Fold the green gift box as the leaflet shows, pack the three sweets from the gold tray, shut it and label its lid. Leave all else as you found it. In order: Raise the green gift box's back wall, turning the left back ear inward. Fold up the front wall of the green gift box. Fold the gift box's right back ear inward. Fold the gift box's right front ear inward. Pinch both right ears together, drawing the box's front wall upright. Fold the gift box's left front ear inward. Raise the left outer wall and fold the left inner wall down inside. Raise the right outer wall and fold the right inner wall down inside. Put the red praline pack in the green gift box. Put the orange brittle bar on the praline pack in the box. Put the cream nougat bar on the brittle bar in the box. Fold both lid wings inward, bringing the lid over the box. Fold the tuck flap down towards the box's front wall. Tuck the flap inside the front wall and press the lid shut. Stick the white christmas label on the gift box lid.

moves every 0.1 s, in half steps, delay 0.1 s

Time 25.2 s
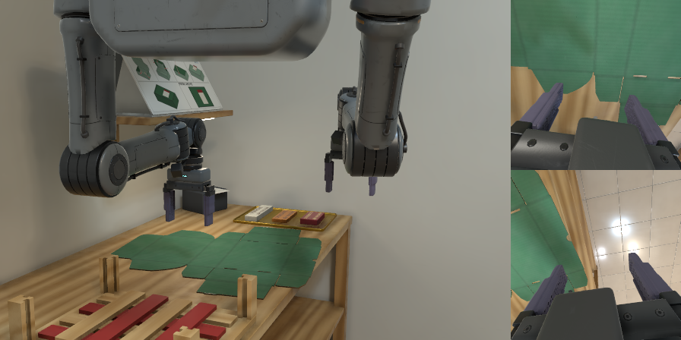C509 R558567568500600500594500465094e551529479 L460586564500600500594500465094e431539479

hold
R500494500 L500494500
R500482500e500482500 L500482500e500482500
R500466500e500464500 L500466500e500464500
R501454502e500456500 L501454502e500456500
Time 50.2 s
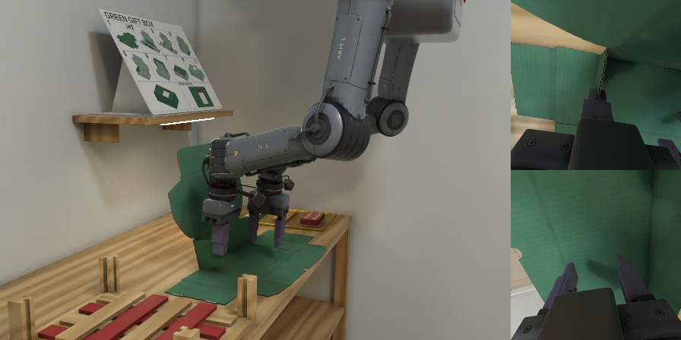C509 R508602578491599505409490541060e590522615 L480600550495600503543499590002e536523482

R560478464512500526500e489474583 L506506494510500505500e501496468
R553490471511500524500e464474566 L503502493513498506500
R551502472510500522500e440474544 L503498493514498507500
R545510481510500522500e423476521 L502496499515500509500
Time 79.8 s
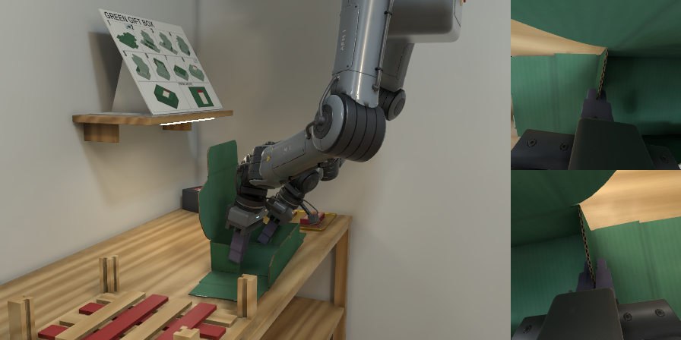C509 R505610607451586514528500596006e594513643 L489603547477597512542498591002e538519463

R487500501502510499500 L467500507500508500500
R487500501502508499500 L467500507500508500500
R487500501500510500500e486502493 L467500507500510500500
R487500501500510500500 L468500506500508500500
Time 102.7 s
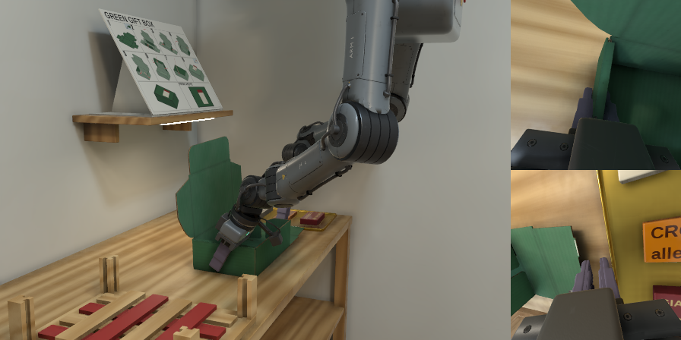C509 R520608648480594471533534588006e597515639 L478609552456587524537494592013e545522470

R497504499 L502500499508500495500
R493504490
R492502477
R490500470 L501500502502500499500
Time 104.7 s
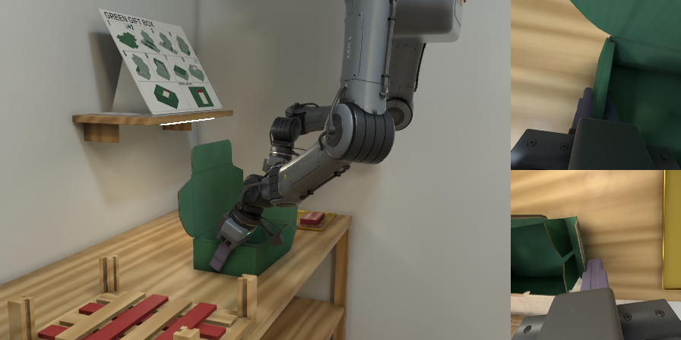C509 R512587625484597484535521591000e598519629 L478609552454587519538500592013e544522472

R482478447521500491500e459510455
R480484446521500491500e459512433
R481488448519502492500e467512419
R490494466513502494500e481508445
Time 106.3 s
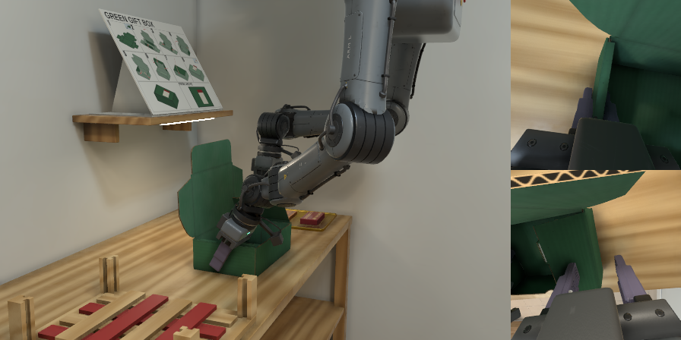C509 R506585608490599488537515592055e589523606 L478609552454587519538500593013e544522472

R491540479457498518500
R492538481463498517500
R494538483474500512500
R497540485
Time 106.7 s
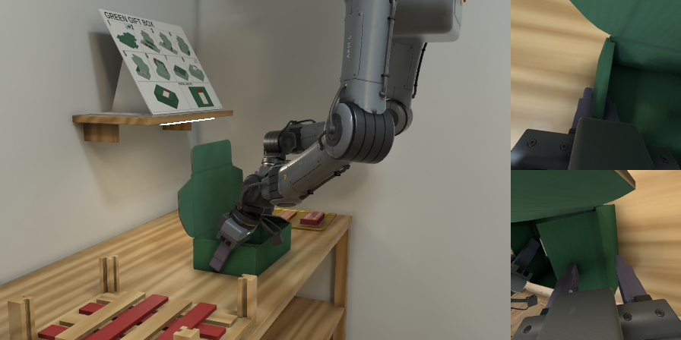C509 R504593604478589459532546583055e591523608 L478609552454587518538501593013e544522472

R499540491508500502500
R496536498528502506500
R492528503541504512500
R492520505545506514500
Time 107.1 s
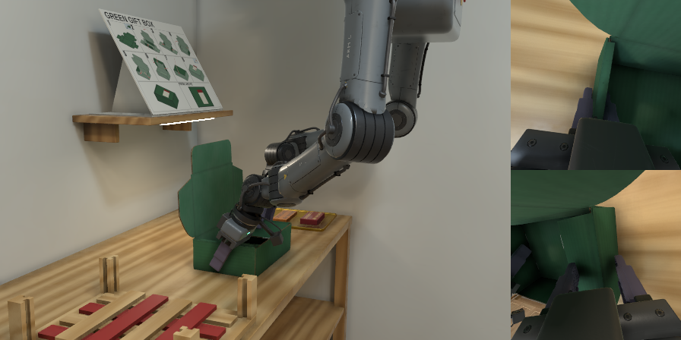C509 R503601602474591468531539587056e595523608 L478609552454587518538500593013e544522472

R492518510546508516500
R492516517548510515500
R494516523549510513500
R496514527549510513500
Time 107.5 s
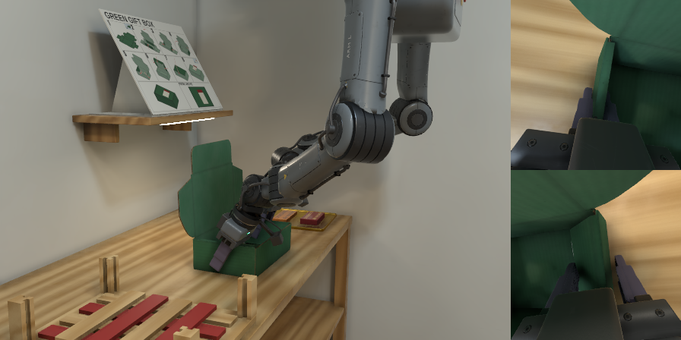C509 R501605604463593502533511594056e605522615 L478609552454587518538500593013e544522472

R498514530545508511500
R500508522529506508500
R500500512
hold
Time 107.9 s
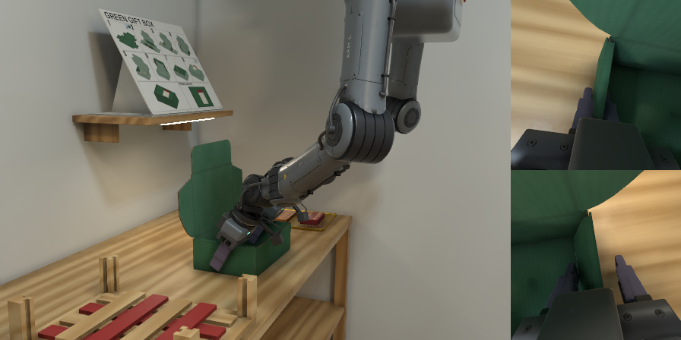C509 R500607608457586527537490592056e599521622 L478609552454587518538500593013e544522472

R500500504
R500500504500502500460
R500500504500502500460
R500500504500500500460
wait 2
R502500506502502499468
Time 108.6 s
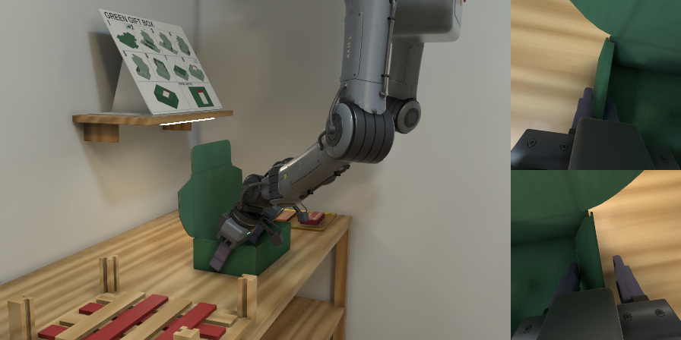C509 R500607608457586527537490592044e599521622 L478609553454587519538500593013e544522473

hold
hold
hold
hold
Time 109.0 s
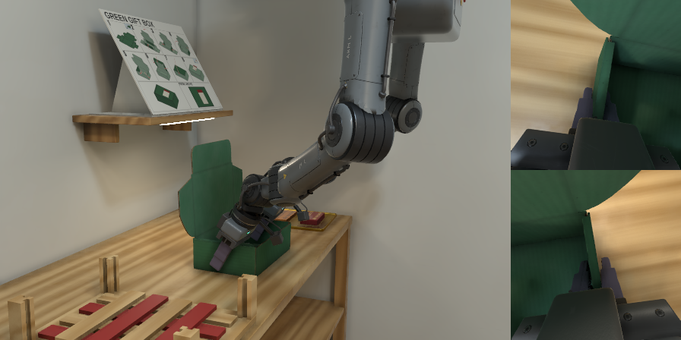C509 R500607609456586526537491592019e600521622 L478609553454587519538500593013e544522473

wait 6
R500500496
hold
hold
R500506496
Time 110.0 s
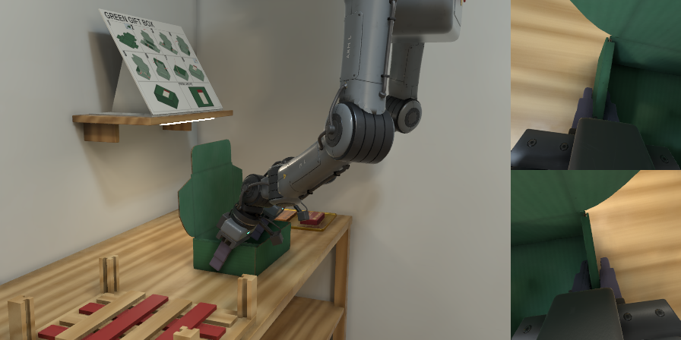C509 R500607609457586527538490592016e599521622 L478609553454587519538500593013e544522473

R500510496
R500514496
R500518496
R500520496
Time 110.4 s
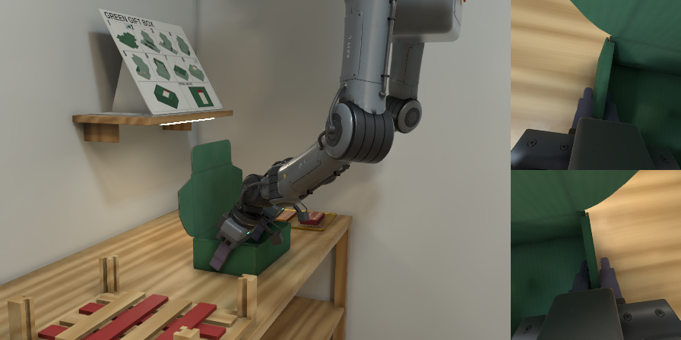C509 R500608609456586526537491592017e599521622 L478609553454587519538500593013e544522473

R500522496
hold
R501516494
hold
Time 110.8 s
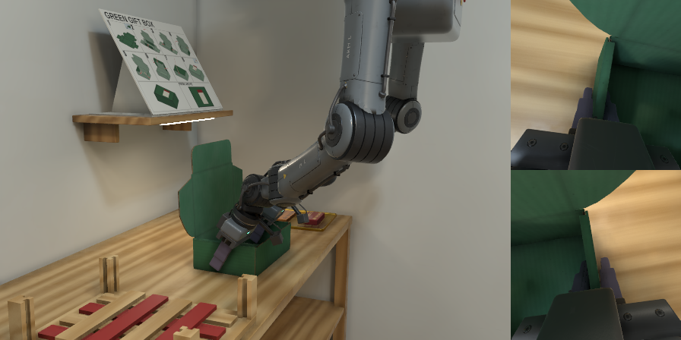C509 R500609609456586526538491592017e599521622 L478609553454587519538500593013e544522473

hold
R500514496502500499518 L500510496496500500521
R500516496497500499500 L498512497494500502500
R498516497497500499500 L493514497494500502500
R497516499498500501500 L492516498492500503500
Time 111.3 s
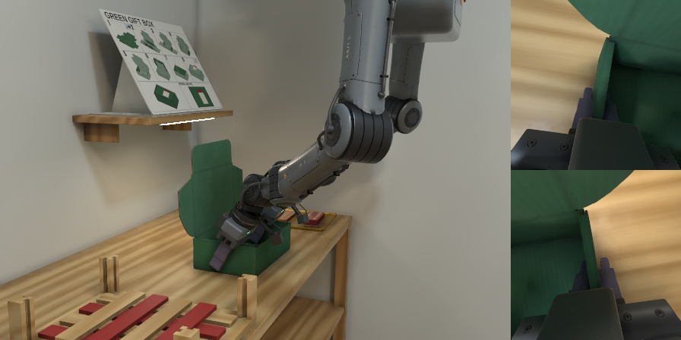C509 R500609609456586524538493592016e600521621 L478609553454587518538501593013e543522473

R497516502501500502500 L492516498492500505500
R497518502504500500500 L492516498493500504500
L493518500
R497514502 L494512502
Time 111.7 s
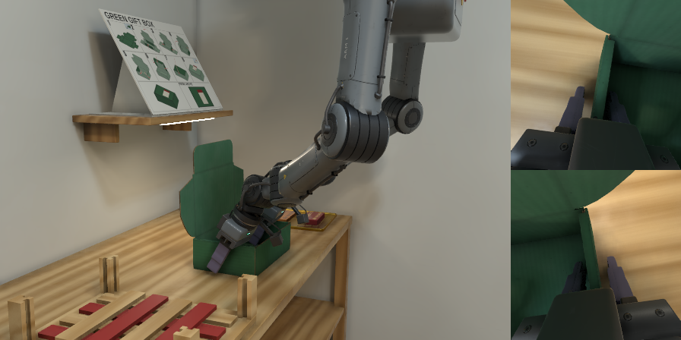C509 R500610609457587523537494593034e599521621 L478610552453587514538506592034e542522475

R496498500497500507500 L494496502506498501500
R498476497492502505500 L496474505508498497500
R506454494488502493500 L507454500503498486500
R515440490486500478500 L517442494496498476500
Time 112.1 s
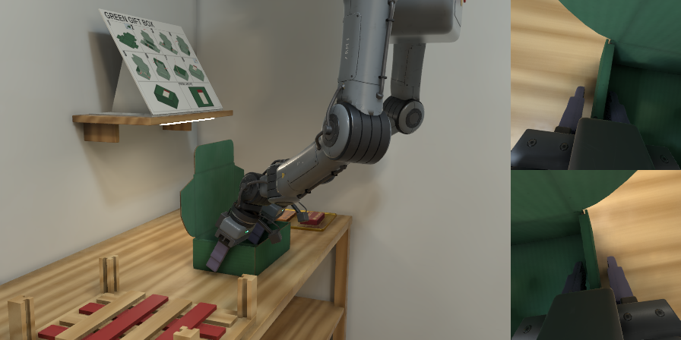C509 R500608609457588520537497593034e602521622 L478608553455588516538503592034e543523473

R515438493485500474500 L515440493490500470500
R508438495486500471500 L509438496488500470500
R503440501488500470500 L503438498488500470500
R500444500489500472500 L499444498489500472500
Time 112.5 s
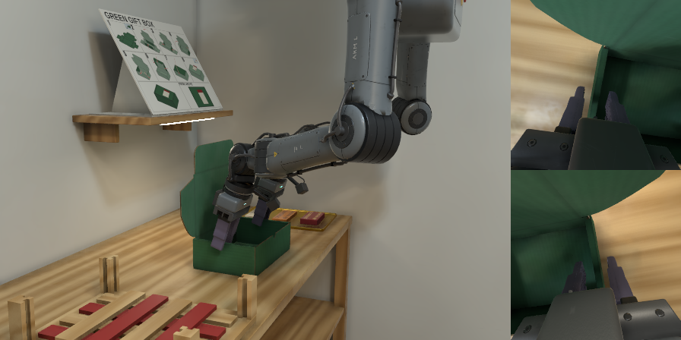C509 R503595607474596510537500593034e604522617 L481594552474596510538500593034e547523474

R503466501494500483500 L500468500492500484500
R501490502498500494500 L500490500497500495500
R503502501
hold
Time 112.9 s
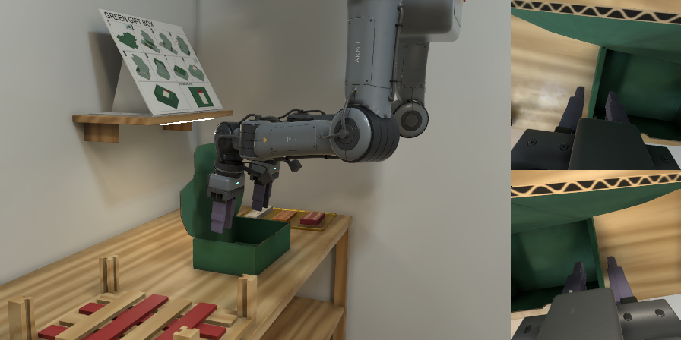C509 R503587607487599505537500593034e600523608 L481587551487599505538500593034e548523482

hold
hold
hold
R499500498
hold
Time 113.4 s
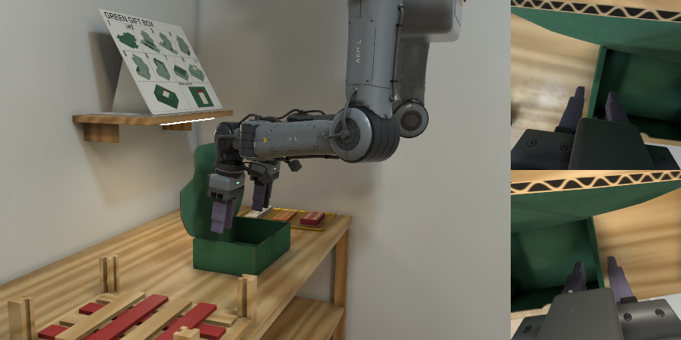C509 R503587607487599506537500593034e600523608 L481587551487599505538500593034e548523482

hold
R500502500
hold
R506500513497516499500 L497480492
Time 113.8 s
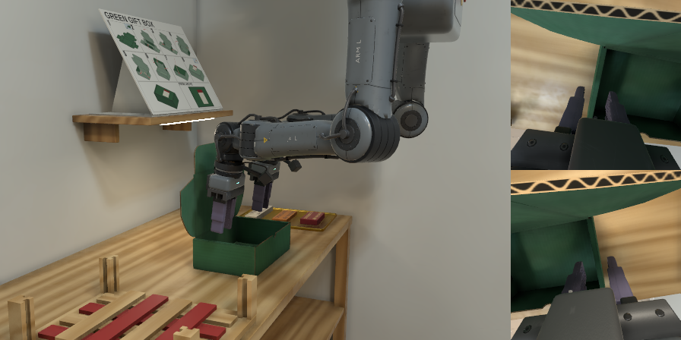C509 R503587607487599506537500593034e600523608 L481587551487599505538500593034e548523482

R517498537496544498500 L491444479
R524500551493560497500 L492432469497508499500
R526500555493566497500 L499450469496524500500
R526498555496566498500 L505472471494540499500
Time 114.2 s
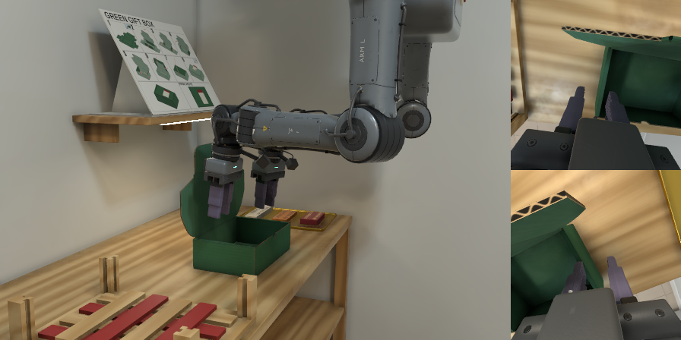C509 R507587616491599505566502575034e602523605 L479576547487599505543501591034e550523480

R526498555496566498500 L508486471493548500500
R527498556493566497500 L510492475493550500500
R526498555493566497500 L509492473493552500500
R525498553495566496500 L509492473491552501500
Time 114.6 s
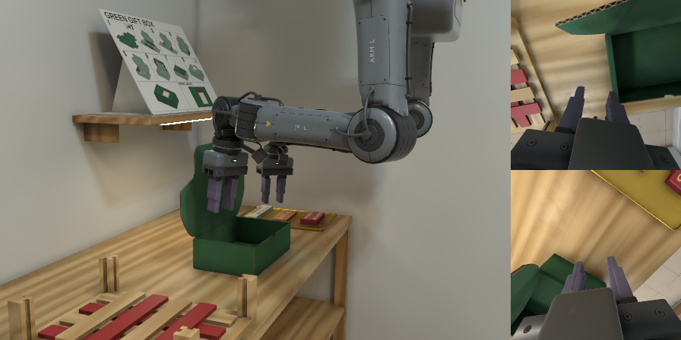C509 R513586628495600504595503532034e602524602 L481572540489599504572505569034e555523480

R526498555495566496500 L510494472491552501500
R525498553494566499500 L510492472493552500500
R525498553494566499500 L509492473493552500500
R520498542496550498500 L509492473491550501500
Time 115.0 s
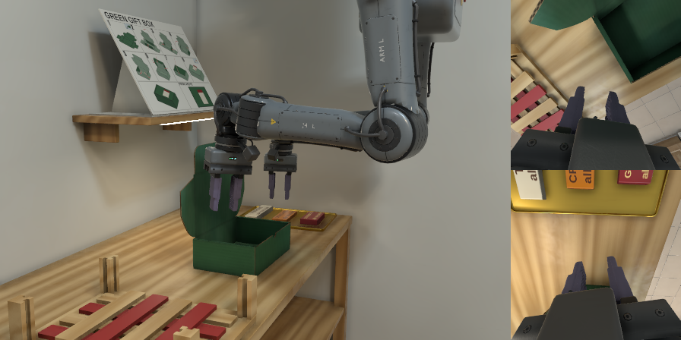C509 R518586640498600501598502481034e600524600 L483570534490599503593509534034e560523480

R508500519499522498500 L509492473491550501500
L510492472492552498500
L510492472492552498500
L509492473493552500500
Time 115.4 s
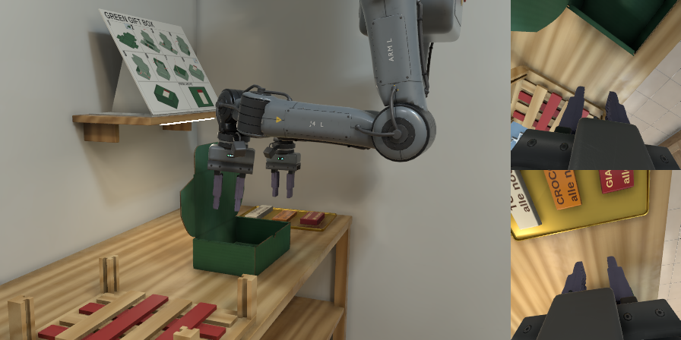C509 R520586643499600500594500465034e598524600 L486568528491600500599509495034e565522481

R500500500 L509492473491552501500
L507494478493540500500
L503496491497518499500
hold
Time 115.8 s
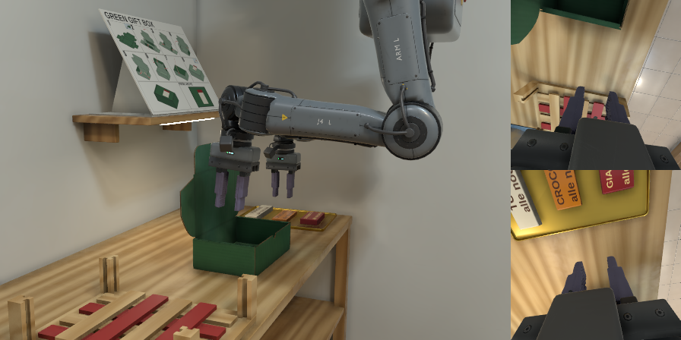C509 R520586644500600500594500466034e598524601 L487567523490599498592508462034e569521483

hold
hold
B503498501
B511493504
B518489506
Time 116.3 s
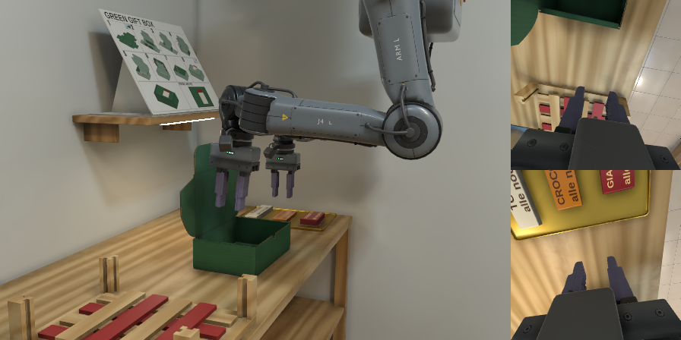C509 R520586644500600500594500466034e598524601 L487567523490600498592508462034e569521484

B517490505
hold
L503502493
hold
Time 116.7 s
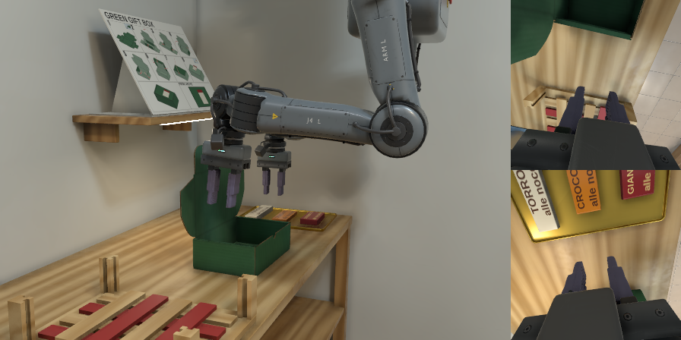C509 R514586649499600500594501467034e593524607 L483567528490600498593508464034e566521489

hold
hold
hold
R534510516500500500540
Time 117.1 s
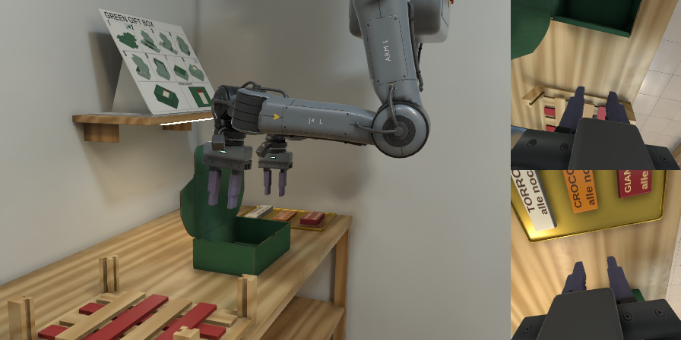C509 R514586649499600500594501467034e593524607 L483567527490600498593508464034e566521489

R568518535500502500540
R584522538500502500540
R580522539500500500540
R577522538499500498540
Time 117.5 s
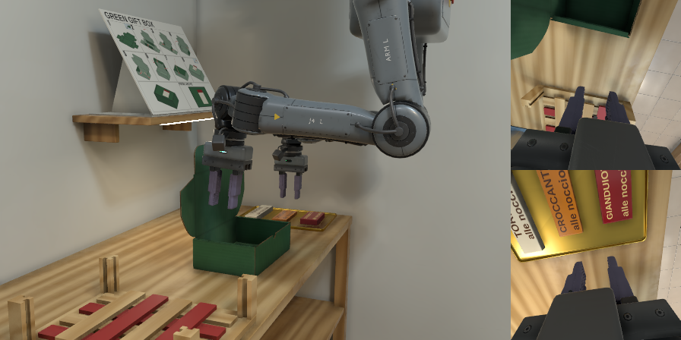C509 R529590656499600500594501467043e598523602 L483567528490600498593508464034e566521489

R575522539502502499533
R558530546502502499500
R537540550
R523544554
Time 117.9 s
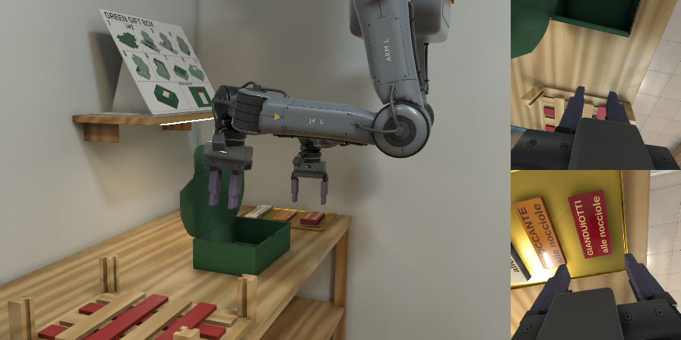C509 R543596665500600500594500466083e599523596 L483567527490600498593508464034e566521489

R519542552
R512526530
R504508509
hold
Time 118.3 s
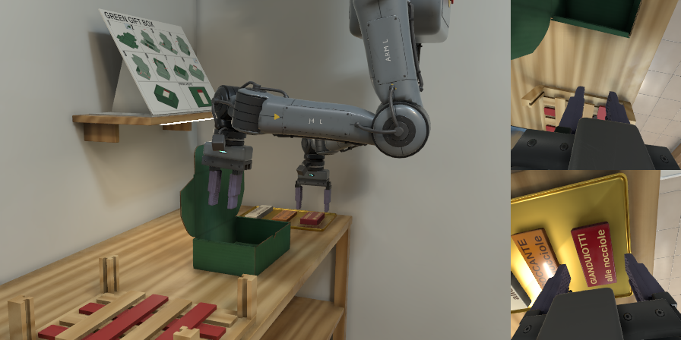C509 R546603674500600500594500466083e593523600 L483567528490600498593508464034e566521489

hold
hold
hold
R502516499500498500497
R502532499500496500496
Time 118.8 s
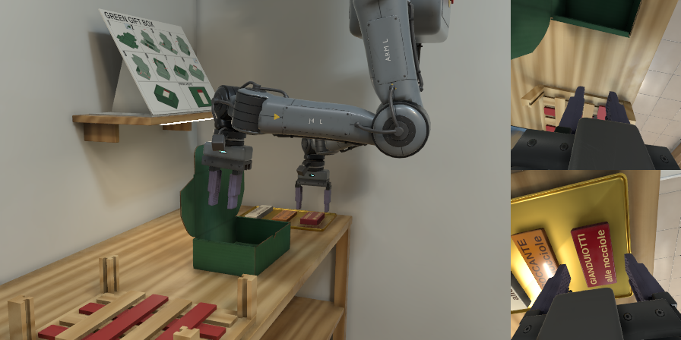C509 R546604674500600500594500466083e593523600 L483567527490600498593508464034e566521489

R502538499
R500534500
R498520501
R500506500500500500497
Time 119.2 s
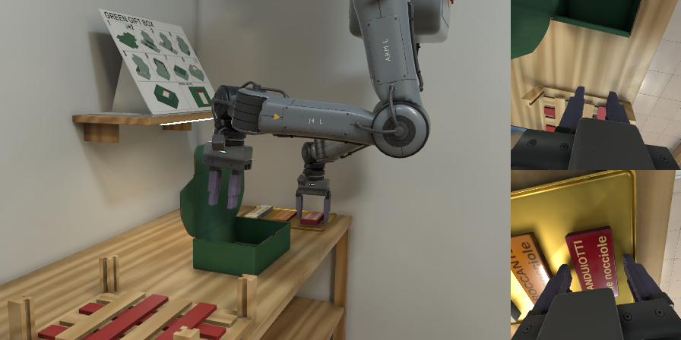C509 R546611673500600500595500467079e591524602 L483567527490600498593508464034e566521489

hold
R500498500500500500497
hold
R500500500500500500497
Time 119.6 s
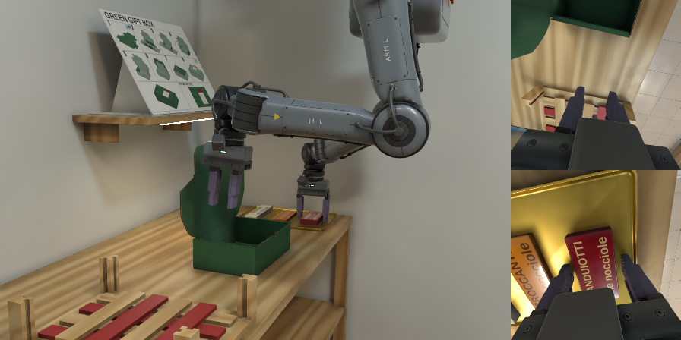C509 R546611674500600500595500467073e591524602 L483567527490600498593508464034e566521489

hold
R500500500500500500497
hold
R500500500500500500497
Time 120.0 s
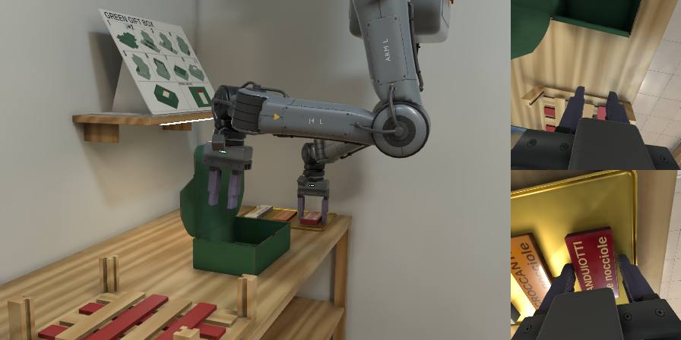C509 R546611674500600500595500467067e591524602 L483567527490600498593508464034e566521489

hold
R500500500500500500497
hold
R500500500500500500497
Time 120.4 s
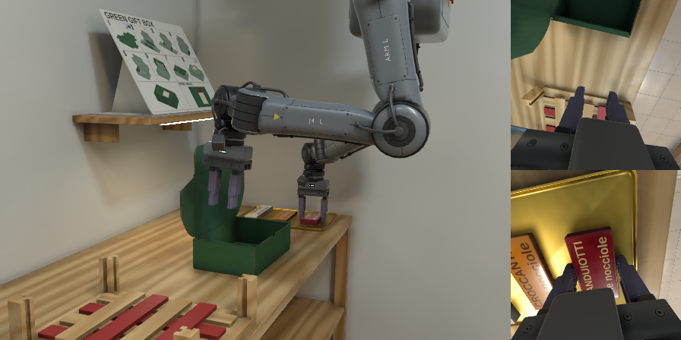C509 R546611674500600500595500467061e591524602 L483567527490600498593508464034e566521489

hold
R500500500500500500497
hold
R500500500500500500497
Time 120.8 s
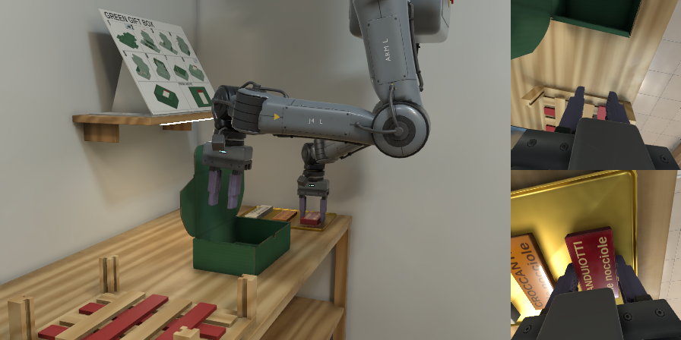C509 R546611674500600500595500467056e591524602 L483567527490600498593508464034e566521489

hold
R500498500
R500476500500500500496
R499446498500500500508
R489432476
R477434446
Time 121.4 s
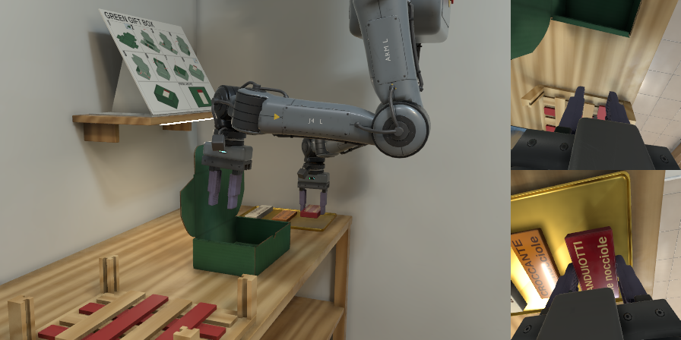C509 R546603673500600500594500467056e593523601 L483567528490600498593508464034e566521489

R463446424
R453458421500502500500
R444472422
R438482419500502500500
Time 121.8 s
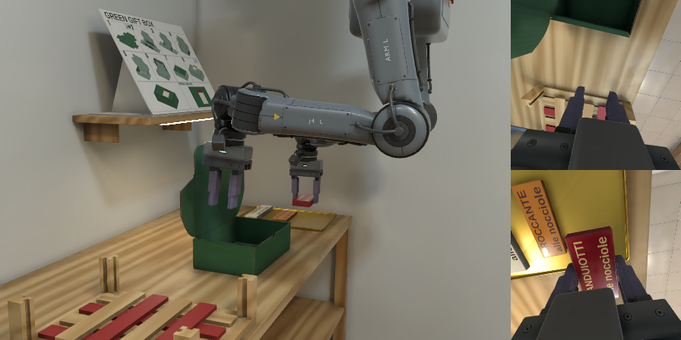C509 R537592657500600501594500466056e602523596 L483567527490600498593508464034e566521489

R434486416498504501500
R433486419498504501500
R433484419500504500500
R435486418500504500500
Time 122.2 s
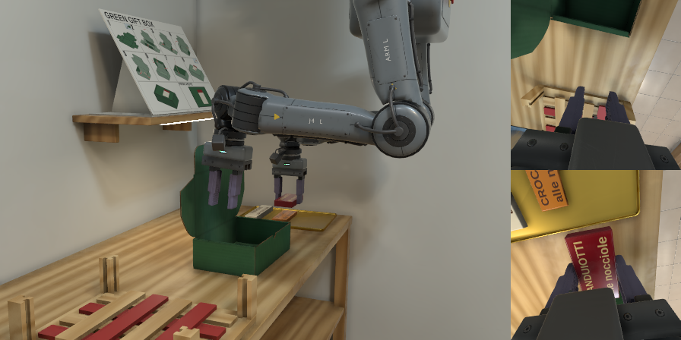C509 R523589638500600500593500464056e603523601 L483567527490600498593508464034e566521489

R440488415
R445490412498502501500
R452494407
R457496404
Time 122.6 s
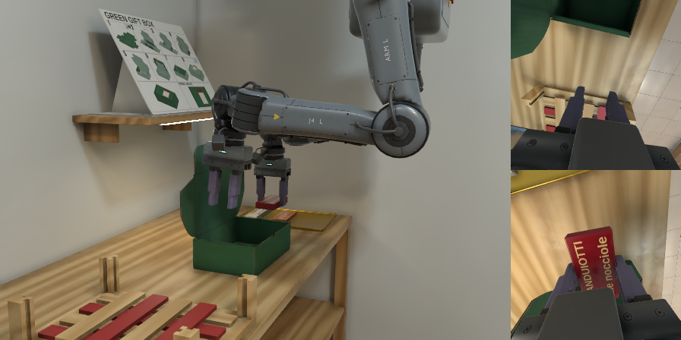C509 R510587619500600500592500462056e598524607 L483567527490600498593508464034e566521489

R459498403
R457498401
R459496403
R460498405
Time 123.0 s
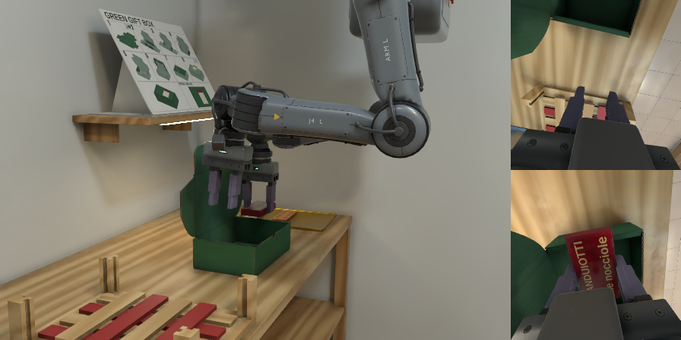C509 R501586597500600500592500462056e589524607 L483567527490600498593508464034e566521489

R465508413
R470518424
R482516454e481494474
R493506485e496498493
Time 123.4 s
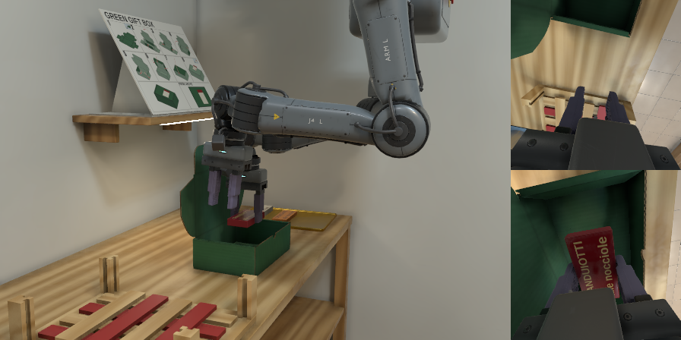C509 R494589579500600500592500462056e578522599 L483567527490599498593508464034e566521489

R499500503e503500501
hold
hold
hold
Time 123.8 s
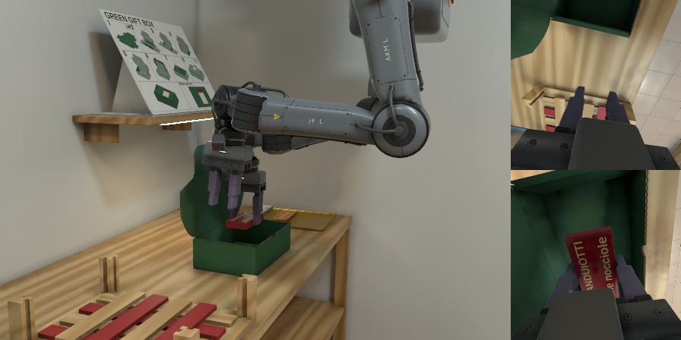C509 R494589579500600500592500462056e578522598 L483567527490600498593508464034e566521489

hold
Re504502509
hold
Re508502512
R500512500
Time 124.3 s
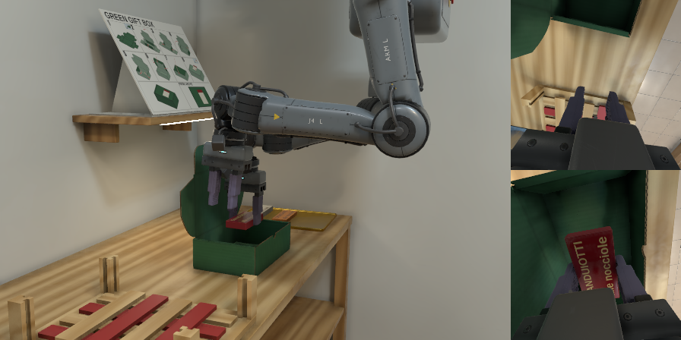C509 R494589579500600500592500462056e578522600 L483567528490600498593508464034e566521489

R501538502e502500496
R499558498e497498488
R500564500
R499558498
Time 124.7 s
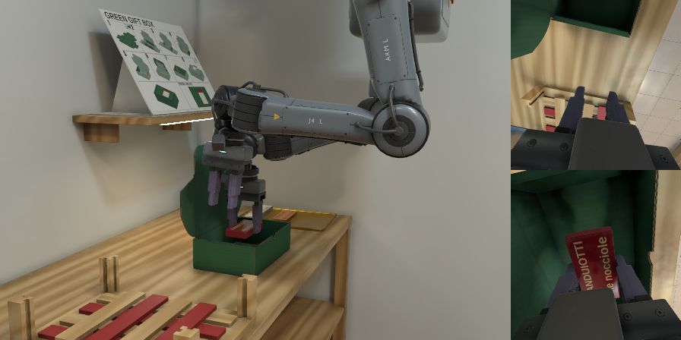C509 R494597579500600500592500462056e579522599 L483567527490600498593508464034e566521489

R499550498
R498542501
R501532502
R501520502
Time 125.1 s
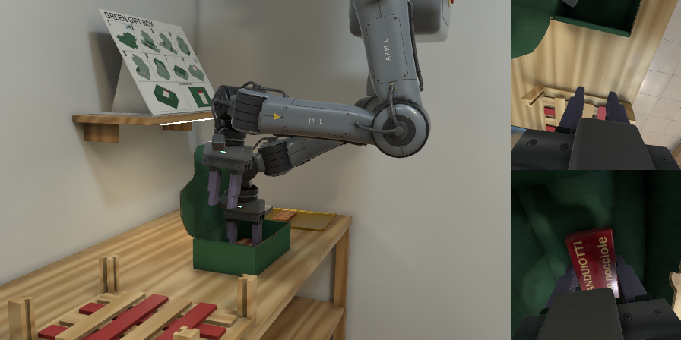C509 R494609579500600500592500462056e576521596 L483567527490600498593508464034e566521489

hold
hold
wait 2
R500500500500500500523
hold
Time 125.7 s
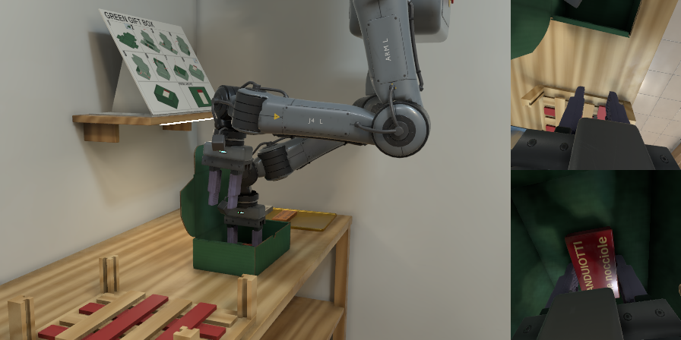C509 R494611579500600500592500462056e575521595 L483567527490600498593508464034e566521489

hold
hold
hold
hold
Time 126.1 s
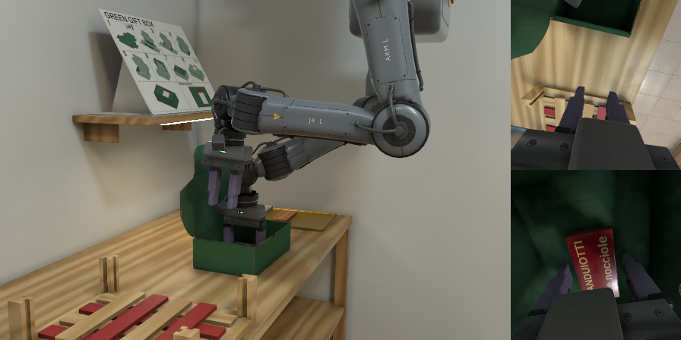C509 R494611579500600500592500462079e575521595 L483567527490600498593508464034e566521489

hold
hold
R500484500
R500448500
R500420500
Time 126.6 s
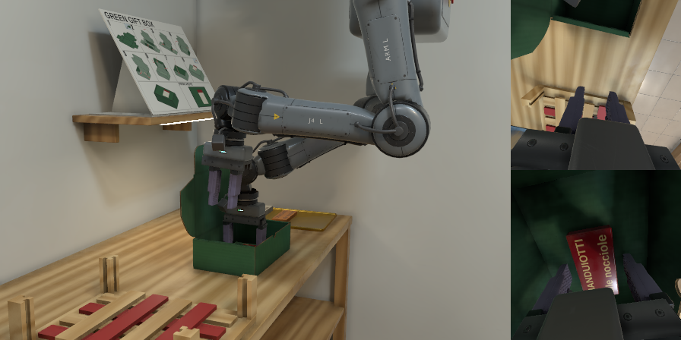C509 R494608579500600500592500462079e575521595 L483567527490600498593508464034e566521489

R501412502
R506418513
R515434538
R527456564
